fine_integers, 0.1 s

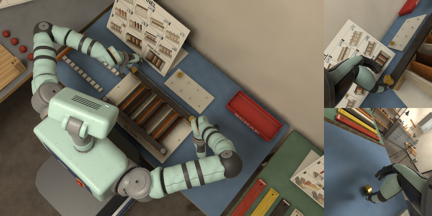R 369 -314 864, 8 2 -100, -71 -70 -8, 48, tips 13 9 105, 20 70 105, 5 70 105. L 458 184 943, 0 0 -100, -97 22 0, 38, tips 13 -14 104, 20 -65 105, 5 -65 105. Base. Camera 6 -306 2305, 27 18 -95, 67 -74 5
36912,-31375,86396,-28442,11956,-1021,4811,1266,908,10471,2024,6972,10541,530,6985,10512,45768,18390,94310,19556,-24584,-76,3833,1294,-1394,10437,1994,-6487,10520,535,-6485,10511,0,0,0

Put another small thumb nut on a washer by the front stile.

37108,-31716,86199,-28429,12985,-199,4846,1277,880,10471,2022,6991,10542,531,6990,10507,45733,18385,94327,19553,-24581,-62,3797,1267,-1361,10436,2005,-6476,10455,536,-6508,10539,-2,0,0
